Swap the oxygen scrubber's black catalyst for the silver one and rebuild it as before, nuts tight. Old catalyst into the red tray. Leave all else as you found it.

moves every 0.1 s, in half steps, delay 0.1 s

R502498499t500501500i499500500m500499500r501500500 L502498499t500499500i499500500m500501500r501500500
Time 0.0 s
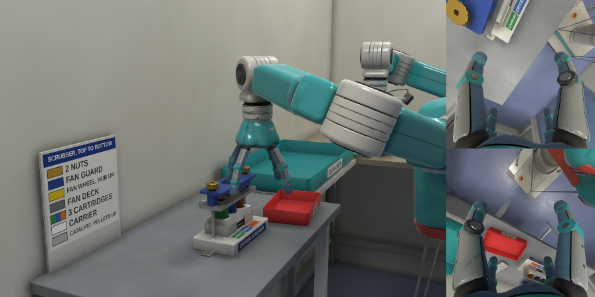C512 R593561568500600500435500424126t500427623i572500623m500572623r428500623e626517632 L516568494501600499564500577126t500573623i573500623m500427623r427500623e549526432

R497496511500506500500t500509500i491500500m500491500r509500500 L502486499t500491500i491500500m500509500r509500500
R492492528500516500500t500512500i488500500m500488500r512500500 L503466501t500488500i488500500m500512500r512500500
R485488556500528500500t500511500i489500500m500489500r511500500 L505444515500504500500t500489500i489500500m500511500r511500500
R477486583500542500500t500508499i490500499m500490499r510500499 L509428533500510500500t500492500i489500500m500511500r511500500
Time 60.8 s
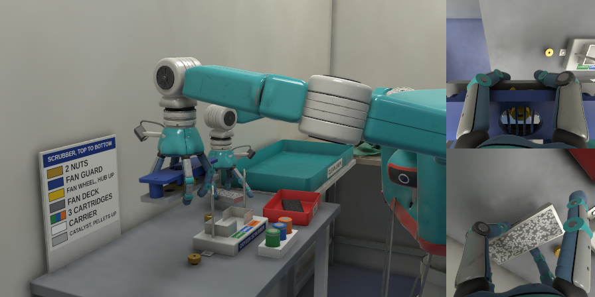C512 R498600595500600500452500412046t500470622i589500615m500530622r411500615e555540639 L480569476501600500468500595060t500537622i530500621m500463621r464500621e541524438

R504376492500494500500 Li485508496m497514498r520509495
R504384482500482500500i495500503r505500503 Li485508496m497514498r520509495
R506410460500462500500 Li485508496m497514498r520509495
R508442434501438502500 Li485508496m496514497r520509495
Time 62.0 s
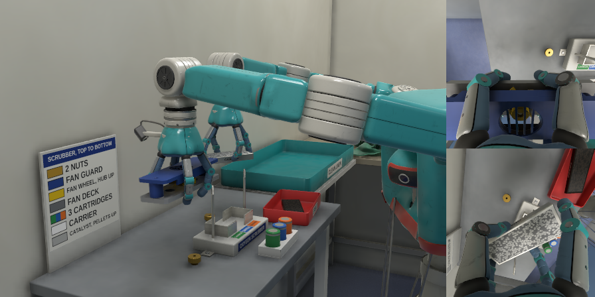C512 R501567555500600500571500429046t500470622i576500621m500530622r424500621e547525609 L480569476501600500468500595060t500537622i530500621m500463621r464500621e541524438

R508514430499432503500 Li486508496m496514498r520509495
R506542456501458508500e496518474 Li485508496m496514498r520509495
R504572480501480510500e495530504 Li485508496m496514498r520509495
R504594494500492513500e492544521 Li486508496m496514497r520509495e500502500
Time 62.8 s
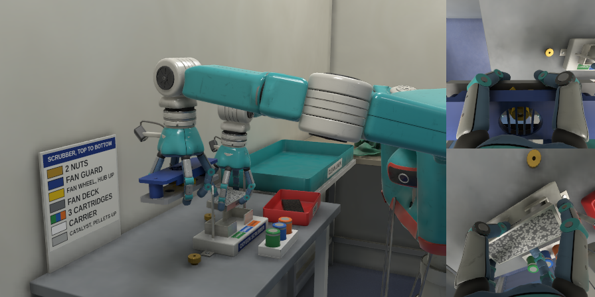C512 R502590539491600501597509476046t500470622i576500621m500530622r424500621e545536600 L480569476501600500468500595060t500537622i531500621m500463621r464500621e541523438

R502500499 Li485508496m496514497r520509495
Li485508496m496514498r520509495
Li485508496m496514498r520509495
R502500499500502500500 Li485508496m496514498r520509495
R500508500501504502500 Li485508496m496514497r520509495
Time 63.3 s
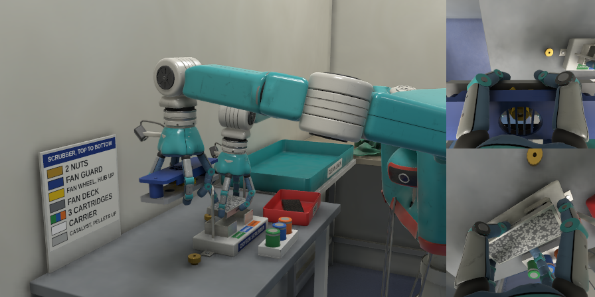C512 R502592538491600501597509475046t500470622i576500621m500530622r424500621e545538600 L480569476501600500468500595061t500537622i531500622m500463621r464500621e541523438

R502514499501504502500 Li485508496m496514497r520509495
R502512499 Li485508496m496514497r520509495
R504508499 Li485508496m496514497r520509495
R506502500 Li485508496m496514497r520509495
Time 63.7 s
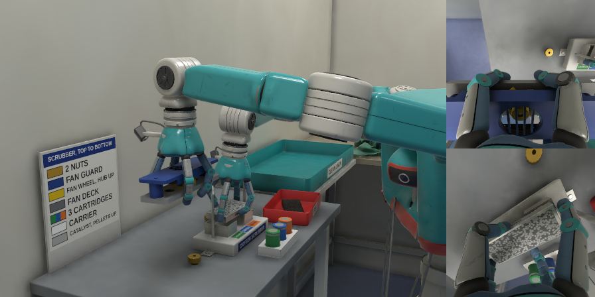C512 R502595538490600501596510473046t500470622i576500621m500530622r424500621e545539600 L480569476501600500468500595060t500537622i531500622m500463621r464500621e541523438

R507500502499500498500 Li485508496m496514497r520509495
R508500504 Li485508495m496514497r520509495
R505500503500500494500 Li485508495m496514497r520509495
R502502499499500490500 Li485508496m496514498r520509495
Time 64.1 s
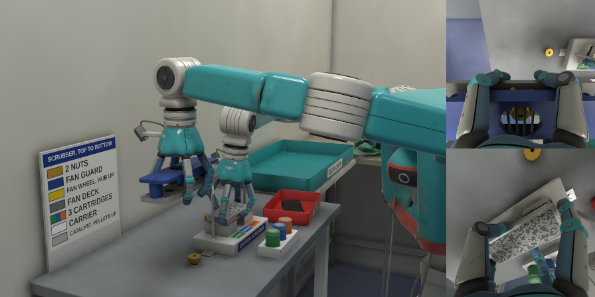C512 R503597539491600501596509473046t500470622i576500621m500530622r424500621e545540600 L480569476501600500468500595060t500537622i531500622m500463621r464500621e541523438

R500506500499500490500 Li486508496m496514497r520509495
R498506501499500490500 Li486508496m496514497r520509495
R498502501 Li486508496m496514497r520509495
R502500499501500497500 Li486508496m496514497r520509495
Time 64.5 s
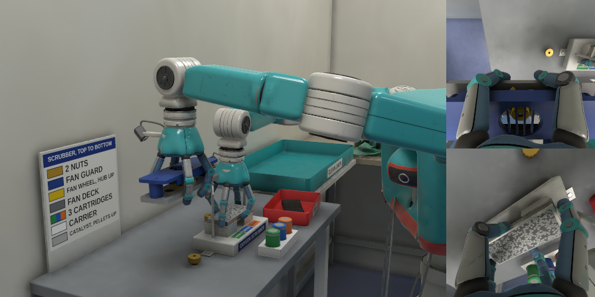C512 R503598539499600500596501473046t500470622i576500621m500530622r424500621e545542598 L480569476501600500468500595060t500537622i531500621m500463621r464500621e541523438

R502498499 Li486508496m496514497r520509495
R502496499 Li486508496m496514497r520509495
Li486508496m496514497r520509495
R502500499 Li486508496m496514497r520509495
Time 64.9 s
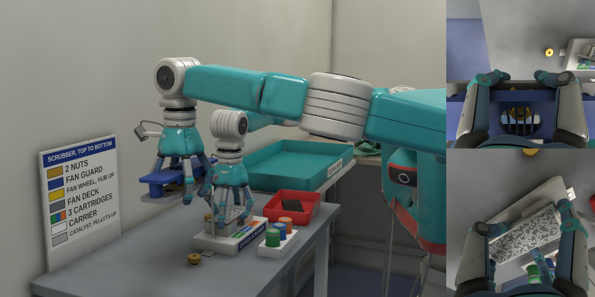C512 R502599539500600501596500473046t500470622i576500621m500530622r423500621e545542597 L480569476501600500468500595060t500537622i531500621m500463621r464500621e541523438

R502510499 Li486508496m496514497r520509495
R503518501498500501500 Li486508496m496514497r520509495
R503522501 Li486508496m496514497r520509495
R501516502 Li486508496m496514497r520509495
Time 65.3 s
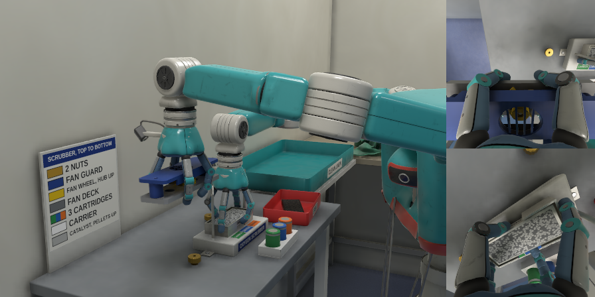C512 R502602539500600500596500473046t500470622i578500620m500530622r422500620e545544597 L480569475501600500468500595060t500537622i531500621m500463621r464500621e541523438

R502508499 Li486508496m496514497r520509495
Li486508496m496514497r520509495
R503502501500500500500 Li486508496m496514497r520509495
Li486508496m496514497r520509495
Li486508496m496514497r520509495
Rt500515495i498500501m500479493r502500501 Li486508496m496514497r520509495
Rt500501500i500500501m500499500r500500501 Li486508496m496514497r520509495
Rt500498500i499500500m500501500r501500500 Li486508496m496514497r520509495
Rt500497500i499500500m500502500r501500500 Li486508496m496514497r520509495
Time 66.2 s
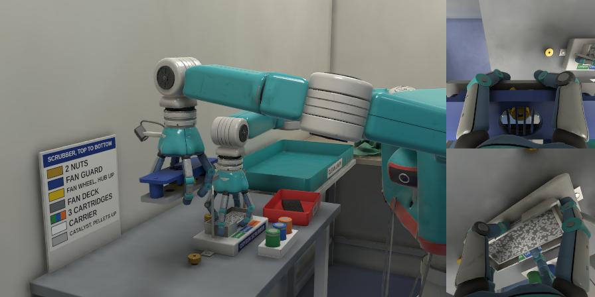C512 R502603539499600500596500473048t500469622i580500620m500530623r420500619e545545597 L480569476501600500468500595060t500537622i531500621m500463621r464500621e541523438

R502492499t500497500i499500500m500503500r501500500 Li486508496m496514497r520509495
R502472499t500492500i503500498m500508500r497500499 Li486508496m496514497r520509495
R502442499t500485500i511500494m500516500r490500494 Li486508496m496514497r520509495
R503414501r488500493 Li486508496m496514497r520509495
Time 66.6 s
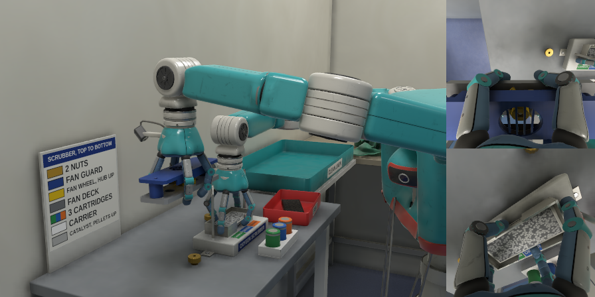C512 R502601539500600500596500473056t500465623i580500619m500534623r419500619e545544597 L480569476501600500468500595060t500537622i531500621m500463621r464500621e541523438

R503394501i509500494m500510500r490500493e504440499 Li486508496m496514497r520509495
R502382499t500497500i507500494r493500494e506434492 Li486508496m496514497r520509495
R506390498i506500495r496500497e509438489 Li486508496m496514497r520509495
R516412492r498500498e507456489 Li486508496m496514497r520509495
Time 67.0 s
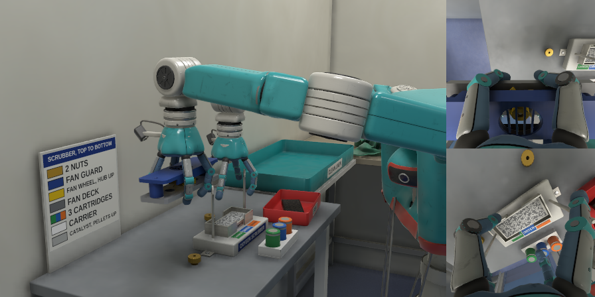C512 R502580539499600500596500473082t500452623i591500612m500548623r407500612e545532597 L480569475501600500468500595060t500537622i531500621m500463621r464500621e542523438

R537444484500498500500e506470498 Li486508496m496514497r520508495
R565470468500496500500r498500498e503484503 Li486508496m496514497r520508495
R589492458500494500500e501492502 Li486508496m495514497r520508495
R602504452500494500500 Li486508496m495514497r520508495
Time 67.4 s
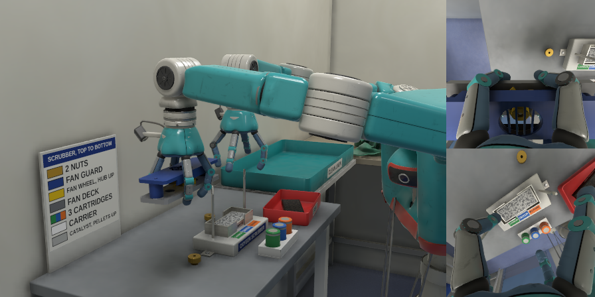C512 R510567535500600500597500474083t500452623i596500609m500548623r406500610e547525596 L480569476501600500468500595060t500537622i531500621m500463621r464500621e541523438

R593528457500496500500r499500499 Li486508496m495514497r520508495
R567558467500496500500 Li486508496m495514497r520508495
R538584481 Li486508496m495514497r520508495
R516600492 Li486508496m495514497r520508495
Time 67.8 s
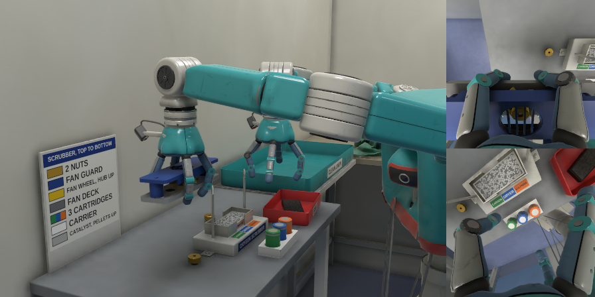C512 R528574526499600500598501478083t500452623i596500609m500548623r404500609e546527596 L480569475501600500468500595060t500537622i531500621m500463621r464500621e541523438

R506592498 Li486508496m495514497r520508495
R502568499 Li486508496m495514498r520508495
R502540499 Li486508496m495514498r520508495
R503514501 Li486508496m495514497r520508495
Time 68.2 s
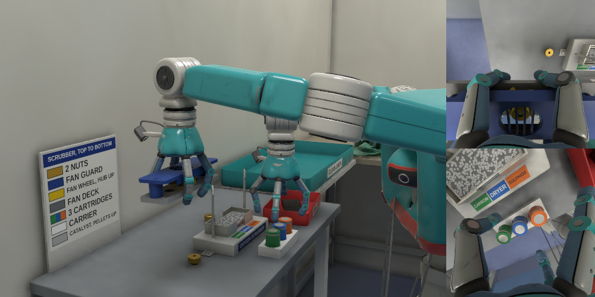C512 R530593525499600500598500478083t500452623i596500609m500548623r404500609e545538595 L480569476501600500468500595060t500537622i531500621m500463621r464500621e541523438

Li486508496m495514497r520508495
Li486508496m495514497r520508495
Li486508496m495514497r520508495
R500504500t500505500m500495500e500498500 Li486508496m495514497r520508495
R499516498500498500500e500502494 Li486508496m495514497r520508495
